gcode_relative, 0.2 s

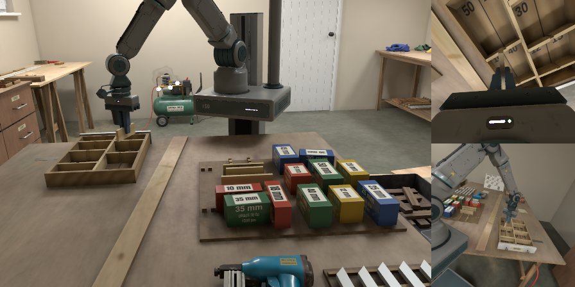R 524 -211 120, 0 0 -100, 3 -100 0, 8. Base. Camera 1479 575 485, -86 -39 -34, -41 91 -3

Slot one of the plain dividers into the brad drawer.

G91 G1 X6.5 Y-45.4 Z-0.3 A-0.1 B-0.1 C7.2 S0.0
